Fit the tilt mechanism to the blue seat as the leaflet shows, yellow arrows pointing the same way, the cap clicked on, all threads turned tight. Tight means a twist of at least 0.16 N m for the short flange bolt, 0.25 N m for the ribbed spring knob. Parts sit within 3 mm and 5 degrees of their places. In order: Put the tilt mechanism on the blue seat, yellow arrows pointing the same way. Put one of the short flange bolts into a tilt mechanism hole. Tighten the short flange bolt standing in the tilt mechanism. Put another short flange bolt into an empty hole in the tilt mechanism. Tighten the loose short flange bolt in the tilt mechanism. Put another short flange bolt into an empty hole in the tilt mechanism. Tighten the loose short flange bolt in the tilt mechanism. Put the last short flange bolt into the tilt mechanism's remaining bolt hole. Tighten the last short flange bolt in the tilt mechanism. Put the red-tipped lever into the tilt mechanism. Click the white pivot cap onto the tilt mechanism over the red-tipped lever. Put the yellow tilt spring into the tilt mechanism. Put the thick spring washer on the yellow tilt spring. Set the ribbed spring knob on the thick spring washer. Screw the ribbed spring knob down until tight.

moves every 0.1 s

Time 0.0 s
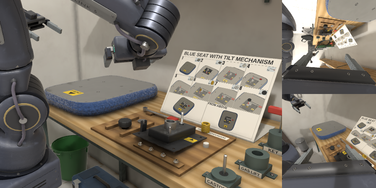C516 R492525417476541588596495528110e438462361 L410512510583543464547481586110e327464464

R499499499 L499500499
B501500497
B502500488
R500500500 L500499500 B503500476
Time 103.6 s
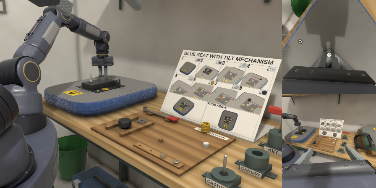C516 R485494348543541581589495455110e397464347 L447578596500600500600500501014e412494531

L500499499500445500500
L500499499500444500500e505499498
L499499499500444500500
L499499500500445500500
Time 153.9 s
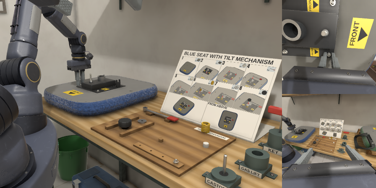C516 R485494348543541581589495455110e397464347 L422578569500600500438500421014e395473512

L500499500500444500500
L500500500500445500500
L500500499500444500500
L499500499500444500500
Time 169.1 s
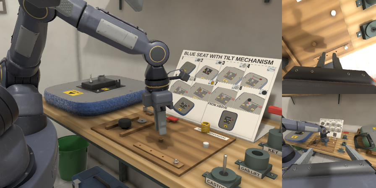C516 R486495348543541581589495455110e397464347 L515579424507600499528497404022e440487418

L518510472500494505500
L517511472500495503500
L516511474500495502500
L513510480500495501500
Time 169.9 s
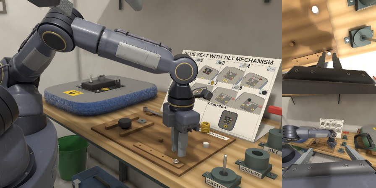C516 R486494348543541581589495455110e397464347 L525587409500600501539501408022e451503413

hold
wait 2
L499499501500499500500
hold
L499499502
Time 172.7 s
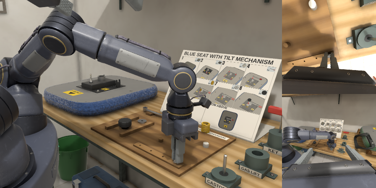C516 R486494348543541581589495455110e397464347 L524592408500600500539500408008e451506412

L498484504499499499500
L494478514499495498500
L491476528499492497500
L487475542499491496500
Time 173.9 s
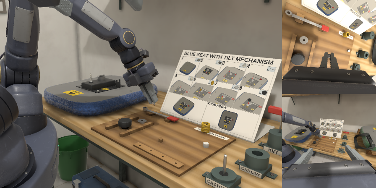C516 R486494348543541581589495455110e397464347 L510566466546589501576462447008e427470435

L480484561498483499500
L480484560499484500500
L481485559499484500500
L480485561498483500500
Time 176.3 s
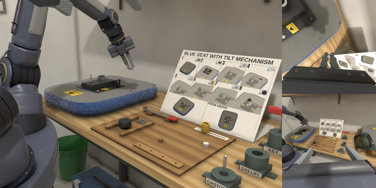C516 R485494348543541581589495455110e397464347 L489550534539589523591459506008e425463464

L499492500
L498487499e492497499
L496482499e487495500
L493476500499499500500e483495500
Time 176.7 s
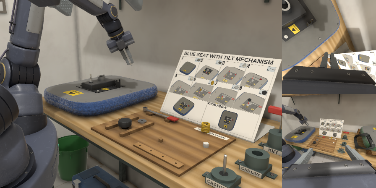C516 R485494348543541581589495455110e397464347 L487543534539589523591459506008e422462463

L491472499e479494502
L489470500499498501500e473493506
L487473502499497501500e470494511
L487478505499497501500e468495518
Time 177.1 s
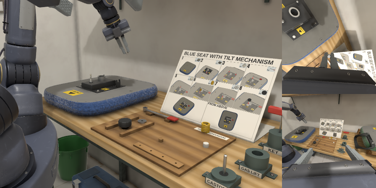C516 R485494348543541581589495455110e397464347 L483531534537590523591460510008e410459466

L487484506e467497525
L489491506500498501500e467500530
L491496506499498501500e467504536
L494499506499498500500e470507538
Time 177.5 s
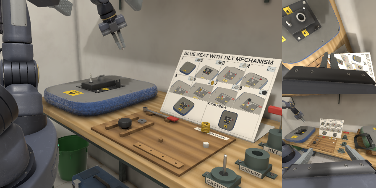C516 R485494348543541581589495455110e397464347 L479528537535591523591461513008e396459479

L495501505500498500500e476509534
L497502504e485508524
L498504503500499501500e493506516
L498505503e497504512
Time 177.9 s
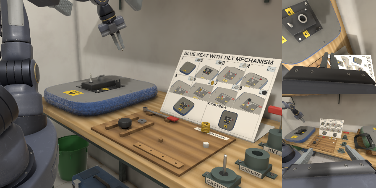C516 R485494348543541581589495455110e397464347 L477529539534591523591462515008e389462490

L499507504
L501509503500499500500
L500511504e502503510
L502513503e504503509
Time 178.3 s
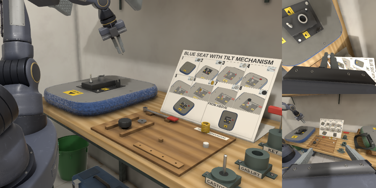C516 R485494348543541581589495455110e397464347 L478533541534591523591462517008e388464494

L505515502499500500500e506504510
L506517502499500501500e508505511
L507518501e509504511
L508519500e509504510
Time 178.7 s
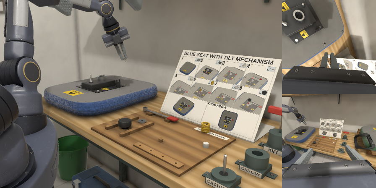C516 R485494348543541581589495455110e397464347 L481542541533592522592463517008e392466499

L508518499499500500500e510504509
L508516497499501500500e510504508
L507514497e509503507
L506512498500501501500e509503506
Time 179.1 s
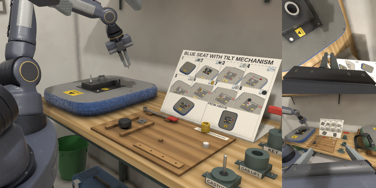C516 R485494348543541581589495455110e397464347 L484549541532592521592464516008e396467503

L505508498
L503505499
hold
hold
L499499499
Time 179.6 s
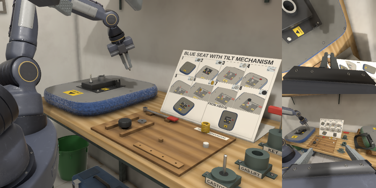C516 R485494348543541581589495455110e397464347 L486551540532592521592464516008e398468504

hold
hold
hold
L498496505499499500500
L495494512498497501500
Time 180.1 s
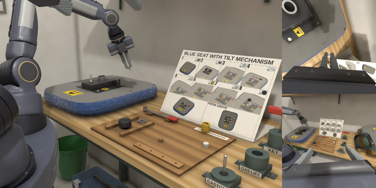C516 R485494348543541581589495455110e397464347 L485550542532593521592465517008e398468504

L490495523496493504500
L486498534494490506500
L483504544492487507500
L481510548491485508500
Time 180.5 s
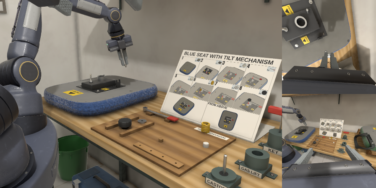C516 R485494348543541581589495455110e397464347 L479550558520597515590476536008e401472510

L481524544490483510500
L484535535490483510500
L489540524492485508500
L493537513494488506500
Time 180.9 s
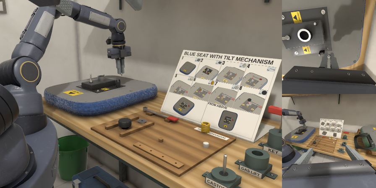C516 R485494349543541581589495455110e397464347 L473565571504600504581494558008e411483522

L496527505496491505500
L497517501497494503500
L498508500
hold
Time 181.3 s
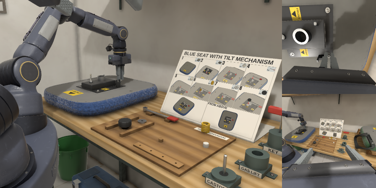C516 R485494348543541581589495455110e397464347 L472572573500600500577500564008e415488526

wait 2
L500499499
hold
L501498498
hold
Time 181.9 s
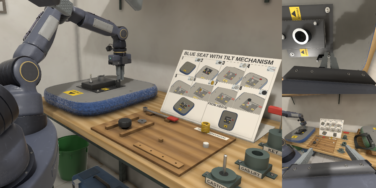C516 R485494348543541581589495455110e397464347 L473572572500600500577500564008e415488526

hold
hold
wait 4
L499505499500501500500
L500510499500503501500
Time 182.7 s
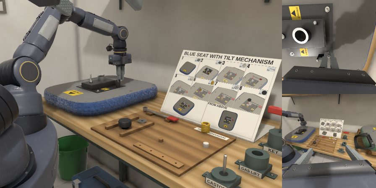C516 R485494348543541581589495455110e397464347 L473573572500600500577500564008e415488526

L500511499
L500508499500502500500
L499507499e497504504
L499506500500504500500
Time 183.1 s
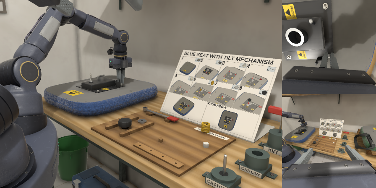C516 R485494348543541581589495455110e397464347 L473577572500600500579500561008e416490527

L499503500500521500500
L500502500500540500500
L500502500500550500500
L500502499500553500500
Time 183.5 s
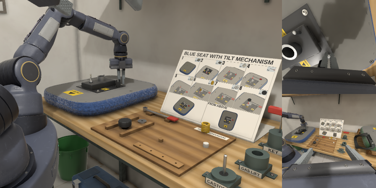C516 R485494348543541581589495455110e397464347 L474578572500600500599500516007e414492529

L500502499500552500500e494508508
L500501499499553501500
L500501498499553501500
L500501498500552500500
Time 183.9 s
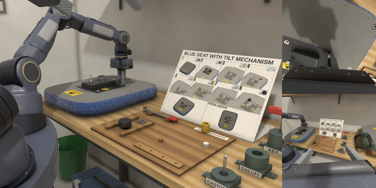C516 R485494348543541581589495455110e397464347 L474578572500600500587500451007e412494531

L499500498500553500500
L499500498500549500500e494507506
L498500498500531500500
L498500499
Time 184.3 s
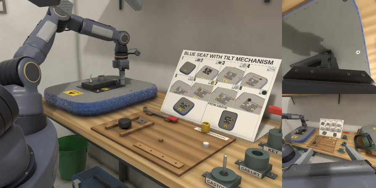C516 R485494348543541581589495455110e397464347 L475578572500600500530500405007e410497533

L498500499500502501500
hold
hold
L498500499500500500510
L498500499500500500507
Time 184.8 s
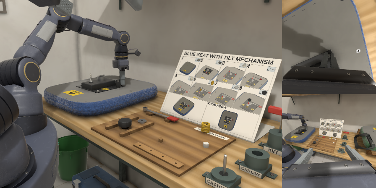C516 R485494348543541581589495455110e397464347 L475578572500600500528500404007e410497533

hold
hold
hold
L499498500
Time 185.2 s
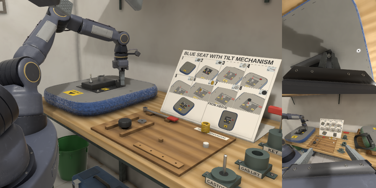C516 R485494348543541581589495455110e397464347 L475578571500600500529500404014e410497533

L499498500500496500500
L499498500500478500500
L499498501500459500500
L499499501500450500500
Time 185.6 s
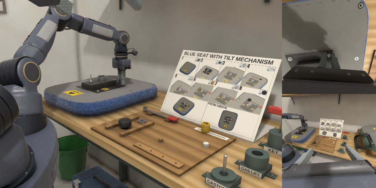C516 R485494348543541581589495455110e397464347 L474577572500600500565500424014e411495532

L499499501500449500500e504496497
L498499500500449500500
L497499500500448500500
L497499500500449500500
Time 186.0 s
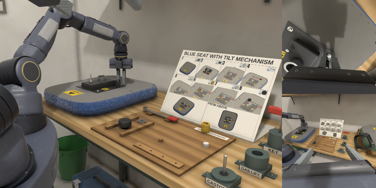C516 R485494348543541581589495455110e397464347 L474578572500600500600500491014e413493530

L497499499500448500486
L497499498500448500500e503495495
L498499499501452500500
L498499500500471500500
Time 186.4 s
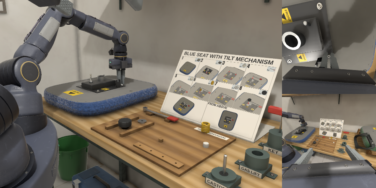C516 R485494348543541581589495455110e397464347 L473577572500600500582500558008e415491528

L498499500500492500500
L499499500500519500500
L500499500500539500500
L500499500500548500500
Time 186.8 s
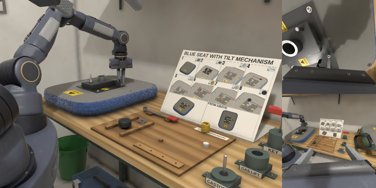C516 R486494348543541581589495455110e397464347 L474578572500600500597500526008e415491528

L500499500500550500500e494507507
L500499500501549500500
L500499499501550500500
L500499499500549500500
